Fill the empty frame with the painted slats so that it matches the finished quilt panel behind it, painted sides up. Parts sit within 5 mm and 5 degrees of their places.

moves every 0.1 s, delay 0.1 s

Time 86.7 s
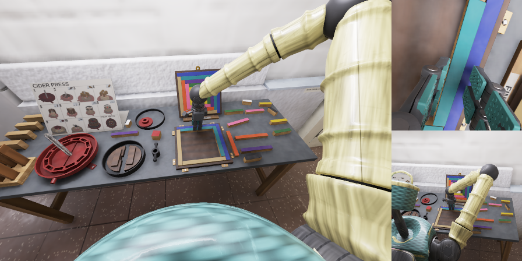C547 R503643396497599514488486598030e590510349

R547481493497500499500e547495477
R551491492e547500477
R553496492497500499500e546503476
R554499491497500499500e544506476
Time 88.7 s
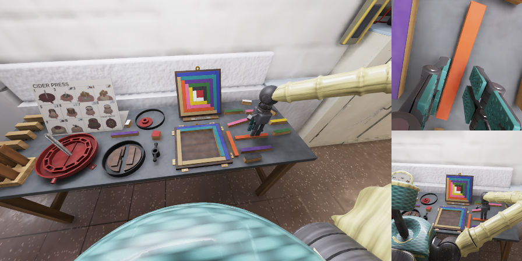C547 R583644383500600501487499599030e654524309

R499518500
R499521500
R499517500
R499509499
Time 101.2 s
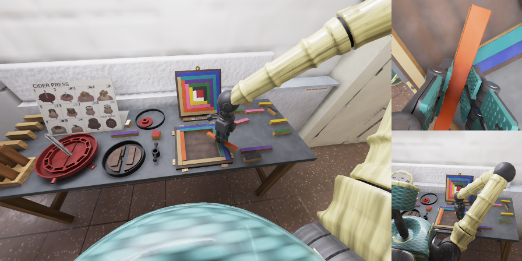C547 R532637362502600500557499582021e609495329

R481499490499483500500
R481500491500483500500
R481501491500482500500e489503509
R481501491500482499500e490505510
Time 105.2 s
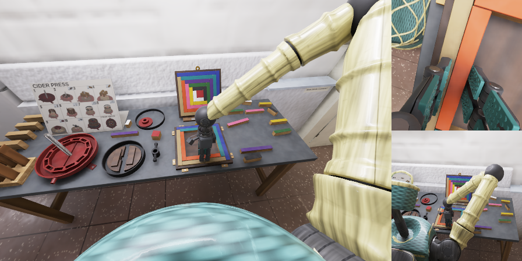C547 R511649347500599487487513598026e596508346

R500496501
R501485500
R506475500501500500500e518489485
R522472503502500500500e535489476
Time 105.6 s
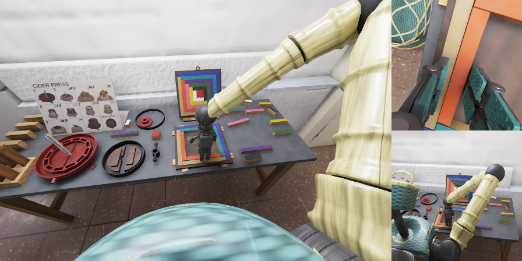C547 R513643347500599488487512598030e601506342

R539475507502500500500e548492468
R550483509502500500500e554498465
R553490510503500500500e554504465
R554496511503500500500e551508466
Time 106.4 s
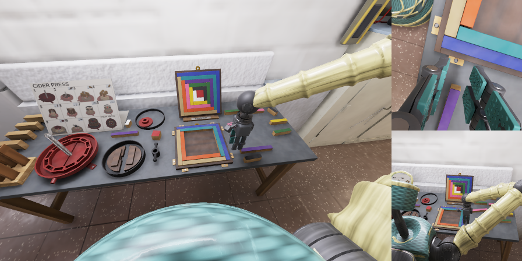C547 R556635355499600495487505599030e645511311

R555503510503500499500e541521461
R554508510503500499500e536524464
R550513510503500499500e531525468
R533518506e518519484
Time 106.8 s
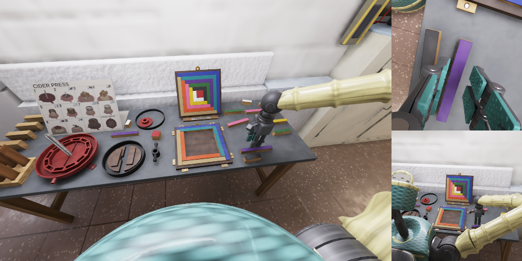C547 R579638360498600499487501599030e662523294

R515519503501500498500e505510500
R504513502501500498500
R501504500
hold
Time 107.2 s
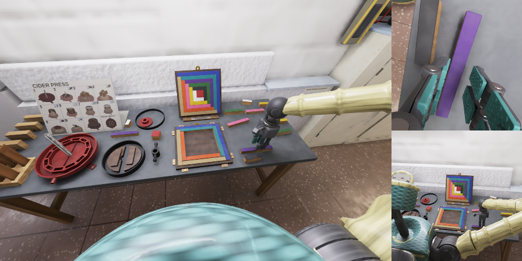C547 R583644360500600500487500599030e664525294

R500500500
R499502501
R499509500
R500516498
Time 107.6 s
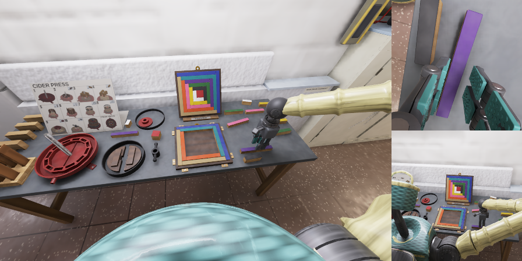C547 R583645361500600500487500599030e663525296

R500518499
R499515500
R499508500e500505504
hold
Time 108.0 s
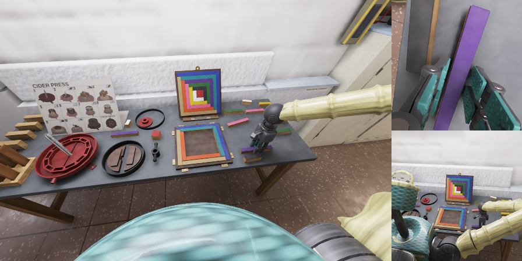C547 R583652360500600500487500599030e662527299

hold
R499499500501500500497
R499500500
R500500499500500500500
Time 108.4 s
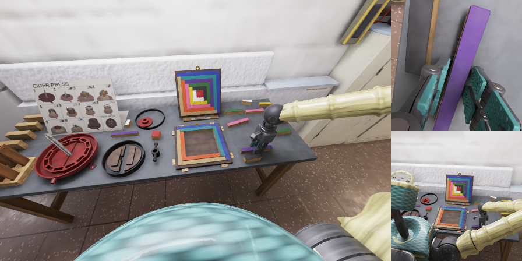C547 R583652360500600501487499599027e662527298

hold
R500499500500500500488
hold
hold
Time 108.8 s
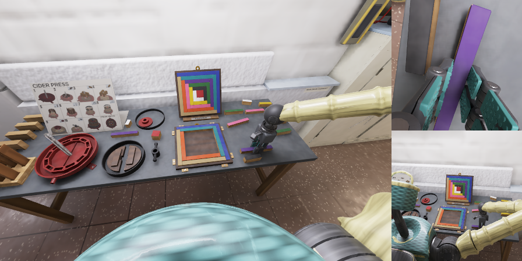C547 R583652360500600501487499599021e662527298

R499500500
R499495500500501500492
R498485500500503500500
R495478501500508500500
R490476502500513499500e493486500
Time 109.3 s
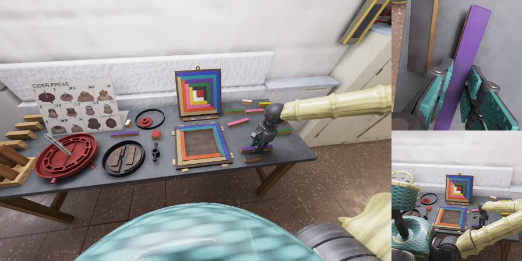C547 R583648360499600501491499600021e662525296

R484479503499517499500e489485507
R480483505500518499500
R477487505500518500500
R475490505500518500500
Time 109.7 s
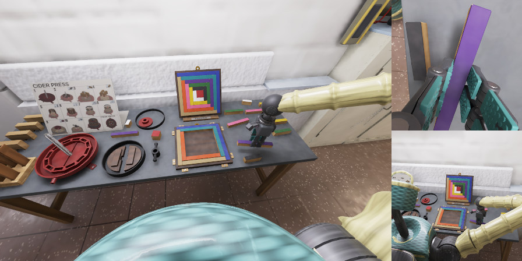C547 R576639362501600501516499599021e655517301

R475493506500518500500e478485520
R474495506500517500500e478487520
R474497505500517500500e476488521
R474498505500518500500
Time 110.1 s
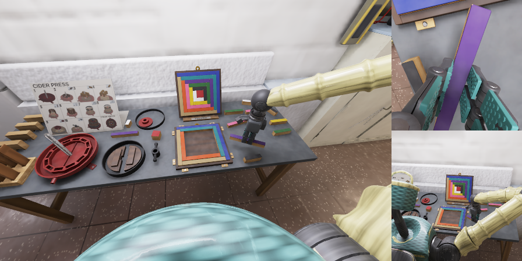C547 R565637364502600500542499591021e644510311

R474498506500518500500
R474499505500518500500
R474499505500517500500e474491518
R473499506499517500500
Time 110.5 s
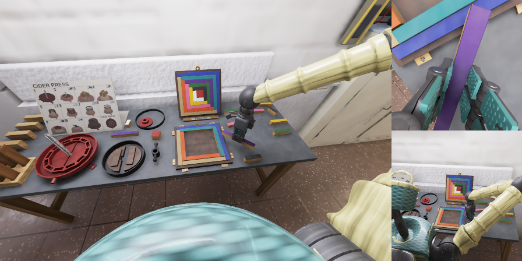C547 R553636367502600499565499576021e632505320

R474500506499518500500
R474500505500518500500
R474500505500518501500e475493514
R475500506500518501500e476495514
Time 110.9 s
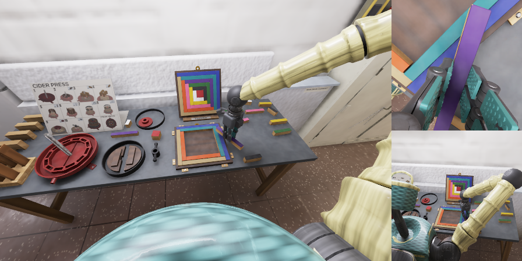C547 R542636369502600498583499556021e619500327

R474502506500518500500e473495515
R474502506500517500500
R474503505500517500500
R475505505500517500500
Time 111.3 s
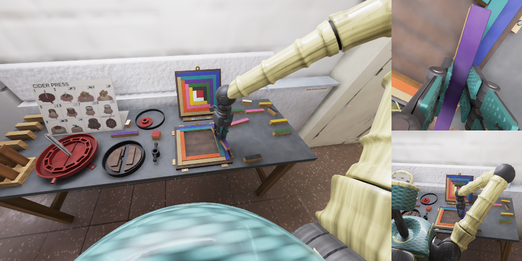C547 R531637372501600497595500531021e606498333

R480508504499514500500
R487511502499509501500
R494509501500505501500e493505507
Re498503503
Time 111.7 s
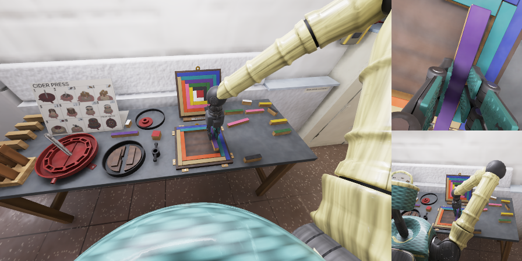C547 R523641373500600496599500513021e598499338

R500500500
R500500500
R500500500
R500503500501500500500
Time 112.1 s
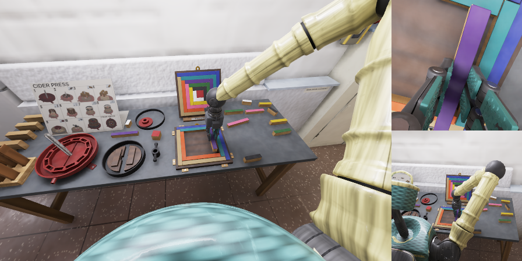C547 R523642374500600496599500512021e598499338

R500508499502500500500
R499509499
R499506501501500500500
R500503502
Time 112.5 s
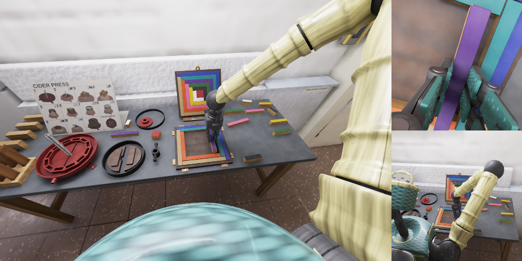C547 R523645374500600498599500512021e595499339

R500503501502500500500
R500506499503500500500e494499501
R500511499503500500500e491500503
R500512499502500500500e491501504
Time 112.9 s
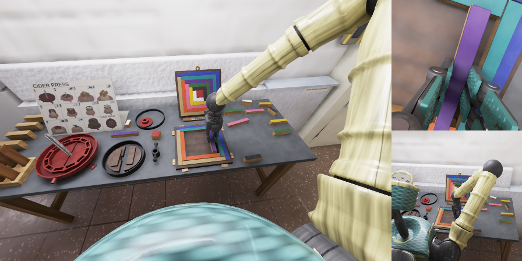C547 R523647374500600501599500512021e592499340

R500507499e495501503
R500502499500500500510
R500502499501500500504
hold
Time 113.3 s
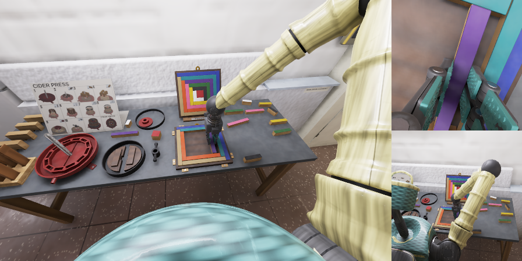C547 R523650374500600502599500513026e591499341

hold
R499497500501500496500
R498493500502500488500
R501492500502501485500
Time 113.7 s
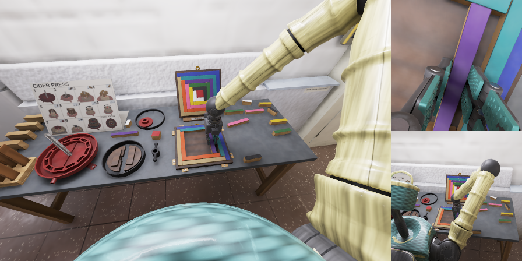C547 R523650373504600503599495512025e582495341

R508496501501501488500e472491499
R514500502501500493500e491497500
R512501502e499499499
R504500500
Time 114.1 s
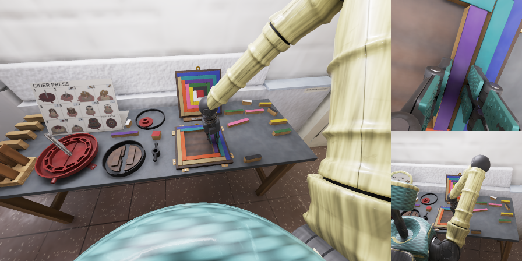C547 R526648374519598505597480512025e575493340

hold
hold
hold
hold
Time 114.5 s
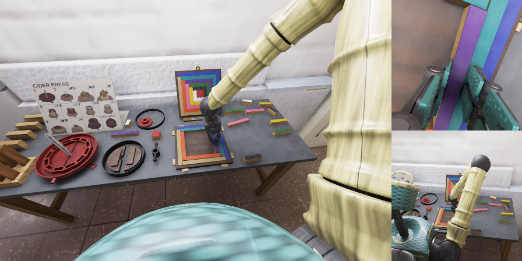C547 R527648374519598505597480512025e576493340

R499498500500500500505
R498495500
R497485500500498500500
R494476501500494500500
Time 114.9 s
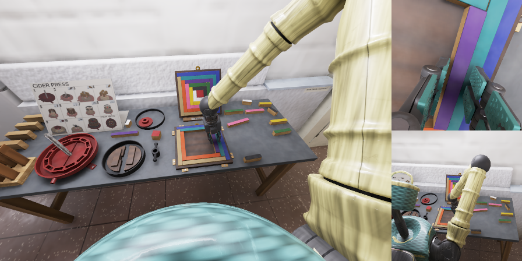C547 R527646374519598505597480512030e577491338

R479472503499489501500e508492492
R461476504499485502500e499498499
R450484506499483502500e486503506
R446491505499482502500e479508511
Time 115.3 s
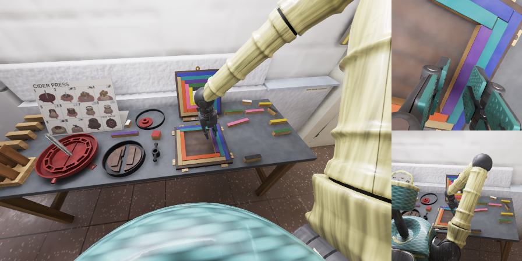C547 R518637375517598507595482527030e577489337

R445496506499482502500e476511514
R445499506499482502500e474514515
R444501506498482503500e474516516
R444501505498482503500e474517516
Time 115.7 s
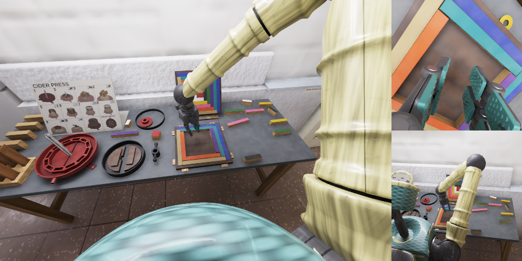C547 R491634378512599510582485554030e564495344

R445500505499482502500e474518515
R446500506499482502500e473520515
R445501506498483502500e472521514
R445500505498483502500e471522514
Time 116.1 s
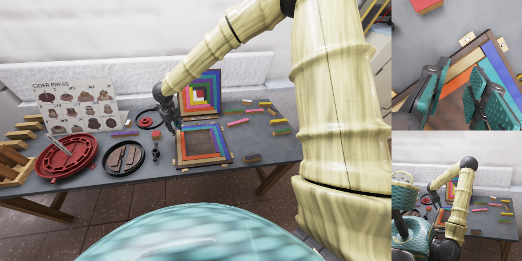C547 R467634381507599509565488575030e552504350

R445500505498482502500e471523513
R445500506498482502500e470523511
R444501506498482502500e468525510
R445501506499482502500e467526509
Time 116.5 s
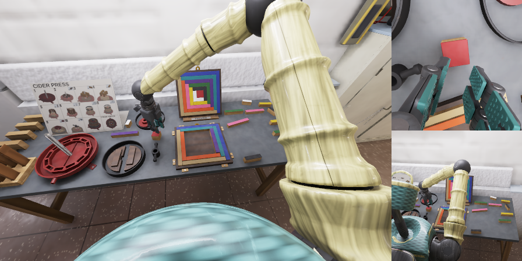C547 R443634383503600507543492590030e538514355

R446500505499483501500e466527507
R445500505498483501500e463528505
R445502505498482501500e462529503
R445504506498482501500e460531501
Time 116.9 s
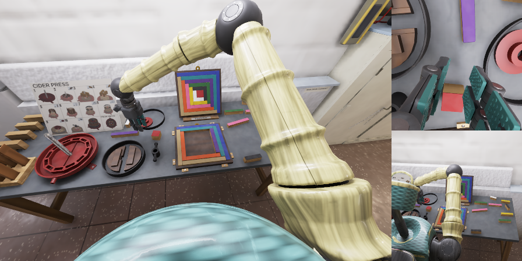C547 R419634385501600504518496598030e521527358

R448509505498483501500e458533499
R452513505499484500500e459535497
R467519503500488500500
R485521502500493501500
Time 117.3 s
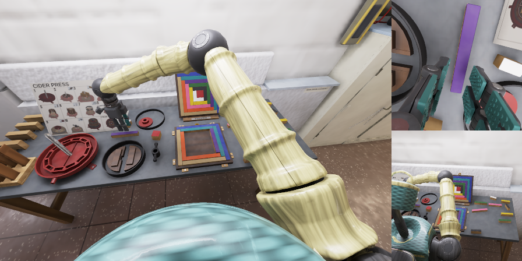C547 R397638387501600501493499600030e505541357

R498513501500496501500
hold
R500500500
hold
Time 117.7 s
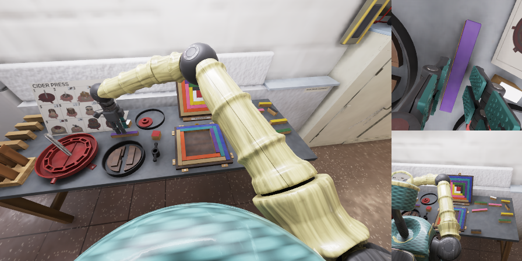C547 R395643388500600500488500599030e504544357

R500502500
R500509501
R500517501
R500519501
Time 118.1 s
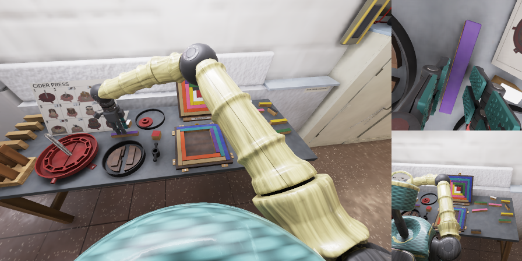C547 R395646388500600501488499599030e503546358

R501515500501500500500
R501508500
hold
hold
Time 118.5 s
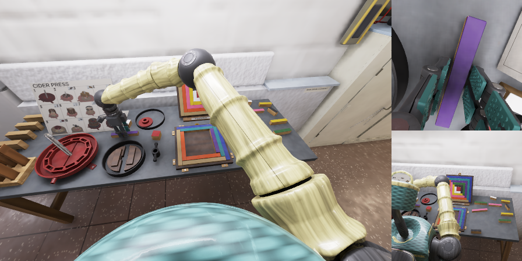C547 R396651388500600501488499599030e502548358

R500499500500500500497
Re501504502
R500500500500500500486
hold
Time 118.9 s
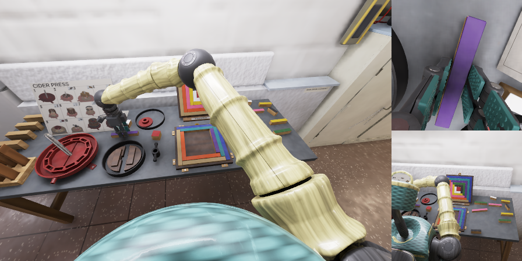C547 R396651388500600501488499599024e503548358

hold
hold
R500498499500500500492
R502487499
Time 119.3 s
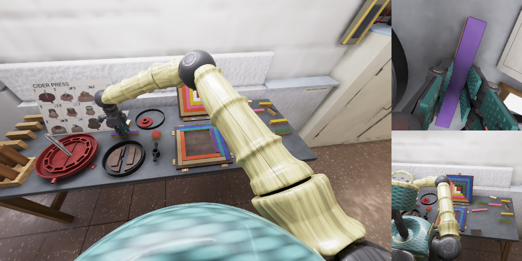C547 R396651388500600501488499599021e503548358

R507474500
R521468500
R536470499e539473507
R547478500499500501500
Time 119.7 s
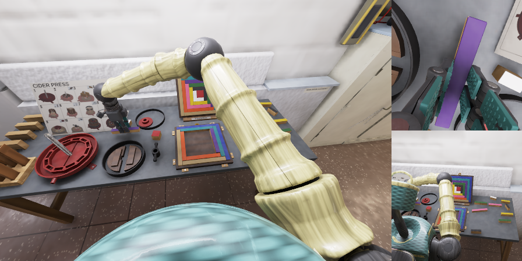C547 R404639388500600502488498599021e513538359

R553487500
R555495499e550481506
R554498499e549486505
R554500499e548488503
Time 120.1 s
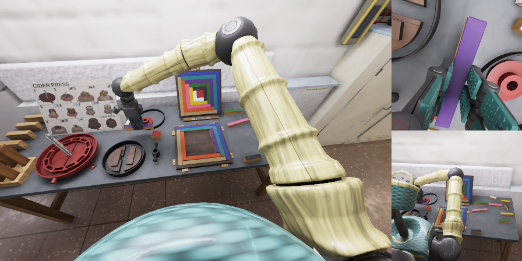C547 R427636388498600502488498599021e535529362

R555500499e549488501
R555500499e549490500
R555499500e549491498
R555500499499500500500e549492496
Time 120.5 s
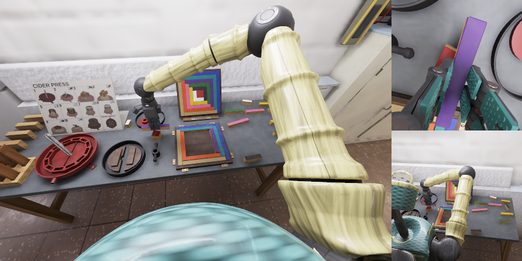C547 R451636387498600501488498599021e556524361

R554500499e549493494
R554500499e549494492
R554500499e548496491
R554500499e548497489
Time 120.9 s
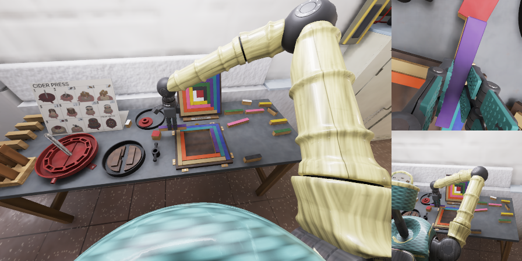C547 R475636387498600501488499599021e578521358

R554501499e548498487
R552504499e546501487
R549506500e542503487
R536510500500500500500e530504491
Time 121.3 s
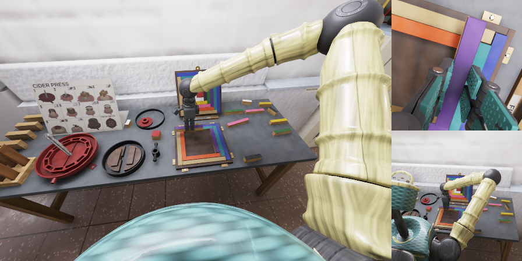C547 R498637386498600501488499599021e598522352

R520513499
R508509500
hold
hold
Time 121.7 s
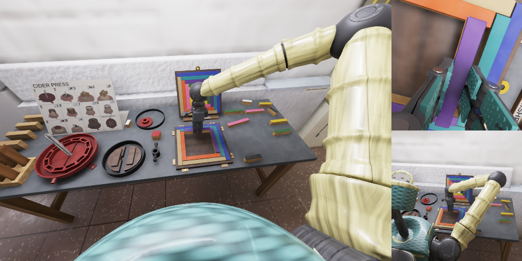C547 R503641386498600501488499599021e602523351

hold
R499505500499500500500
R500509499
R501507500
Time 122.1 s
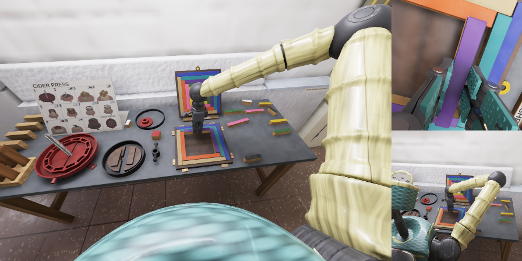C547 R503643386498600500488500599021e602524352

R501503500
R501503500
R500505500500500499500
R499510500
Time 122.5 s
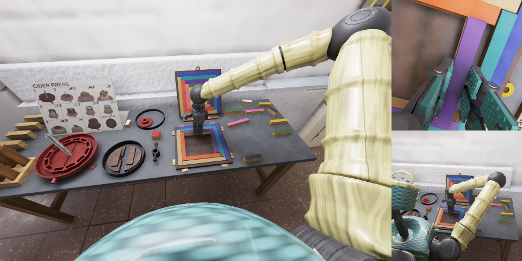C547 R504645386498600500488500599021e601525353

R498514499501500499500e492508506
R499511499501500499500
R500505500500500499510
R500501500500500500504
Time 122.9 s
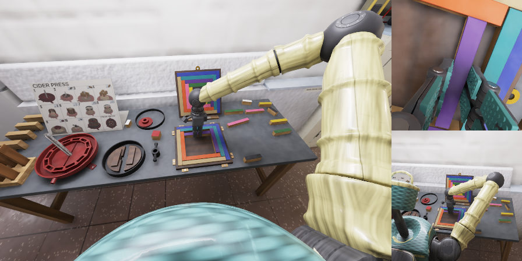C547 R503649386500600500488500599022e599527354

hold
hold
R500498500501500500500
R500496499508500501500
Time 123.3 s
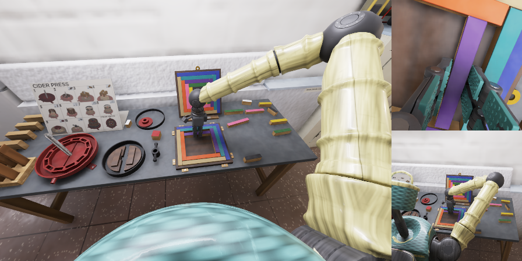C547 R503649386499600501488499599025e599526354

R500494499514500502500
R498495505513500502500
R498499512509500501500e496495499
R498502512505500500500e499500501
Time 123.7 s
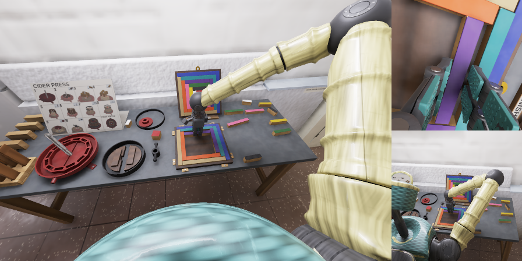C547 R503648389497598518488481597025e598521352

R499501507
hold
hold
hold
